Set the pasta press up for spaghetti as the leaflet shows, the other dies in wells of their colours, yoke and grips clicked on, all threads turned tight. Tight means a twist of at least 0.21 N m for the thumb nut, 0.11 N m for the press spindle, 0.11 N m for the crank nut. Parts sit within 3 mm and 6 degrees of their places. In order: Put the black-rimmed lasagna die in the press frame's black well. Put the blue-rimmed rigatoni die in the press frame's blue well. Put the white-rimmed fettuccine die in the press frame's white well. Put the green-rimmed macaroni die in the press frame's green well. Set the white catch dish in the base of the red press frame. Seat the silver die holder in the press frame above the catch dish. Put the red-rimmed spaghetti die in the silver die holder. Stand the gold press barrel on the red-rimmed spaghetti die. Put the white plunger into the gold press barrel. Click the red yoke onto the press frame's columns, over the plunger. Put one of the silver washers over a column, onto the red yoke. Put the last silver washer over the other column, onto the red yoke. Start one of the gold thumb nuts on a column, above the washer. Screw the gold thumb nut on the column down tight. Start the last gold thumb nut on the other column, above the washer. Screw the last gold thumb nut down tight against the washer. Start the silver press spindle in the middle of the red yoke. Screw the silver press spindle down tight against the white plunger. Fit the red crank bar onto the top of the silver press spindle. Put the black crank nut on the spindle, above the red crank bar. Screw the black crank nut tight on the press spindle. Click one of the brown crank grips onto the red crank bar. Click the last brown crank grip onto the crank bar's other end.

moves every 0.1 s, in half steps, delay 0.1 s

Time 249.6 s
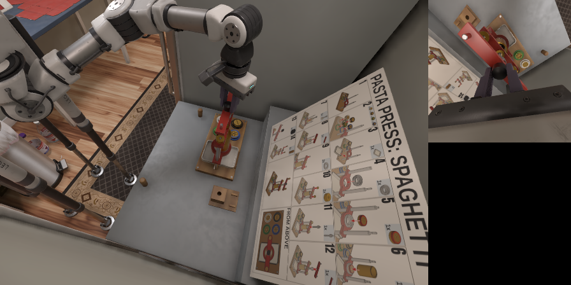C557 R517603351501600499435501576027e444569399

R498500498500616500500e508524502
R498500498500616500500
R498500500500618500500e498498502
R500500500500618500500
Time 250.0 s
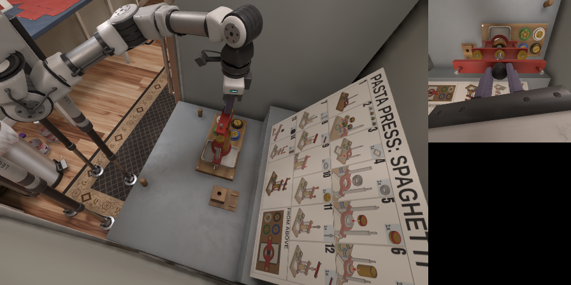C557 R517603351501600499516501599027e446574400

R500500500500616500500
R500500500500616500500e500506502
R500500500500616498500e494490502
R500500500500616498500
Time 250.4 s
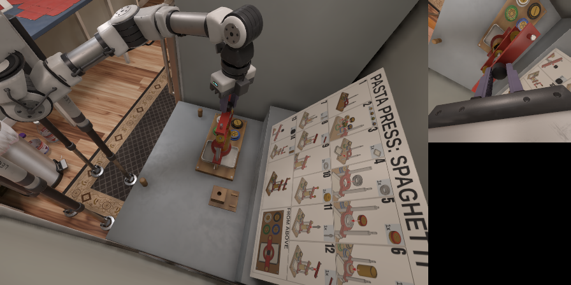C557 R517603350501600499587500550027e446574400

R500500500500616500500
R500500500500616500500e502508502
R500500500500616498500e496490502
R500500500500616500500
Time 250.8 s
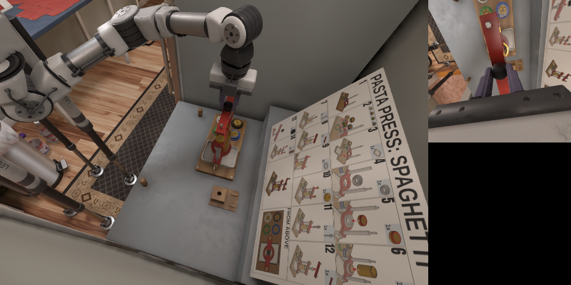C557 R517603350501600499594499466027e446574400

R500500500500618500500
R500500500498618500500e498498502
R500500500498614500500e494488502
R500500500500604498500
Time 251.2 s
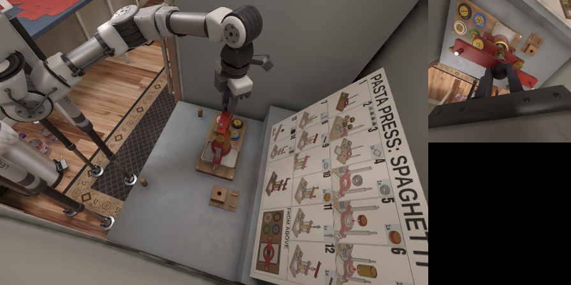C557 R517603351500600499533499406027e446573400

R502500498500590498510
R500500498498568500500
R500500498498542500500
R500500498500502500500
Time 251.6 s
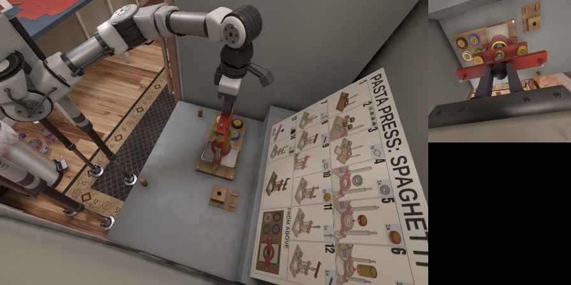C557 R517603351501600499467499405027e446574400

R500500500500464500500
R500500500500432500500
R500500502498408500500
R500500500500394500500
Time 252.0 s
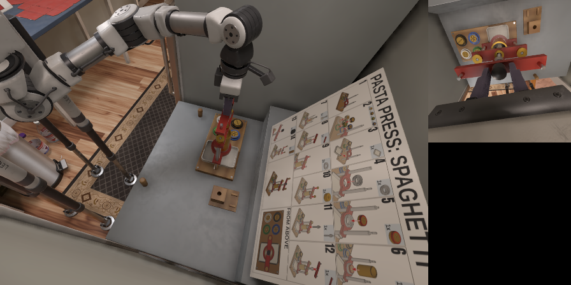C557 R517603350501600499488499401037e446573400

R500500500500388500500
R500500500500386500500
R500500502500384500500
R500500502498384500500e490476498
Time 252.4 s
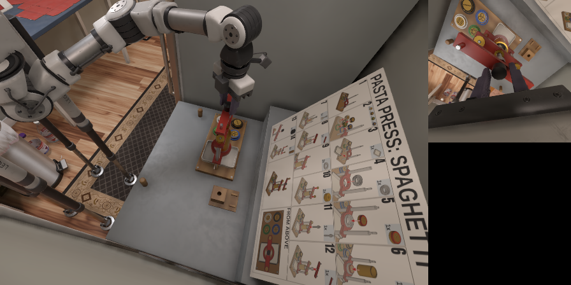C557 R517603350501600499564499424037e445570400

R500500500498384500500
R500498500500384500500
R500498502500386500500
R500500502500386500500
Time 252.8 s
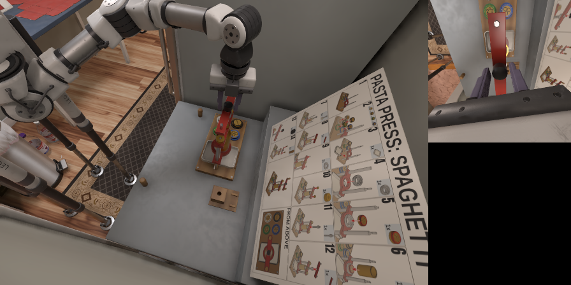C557 R517603350501600499600499501037e443565399

R500500500500384500500e498496500
R500500498500384500500
R500502500498384500500e500502502
R500500500500384500500e500504502
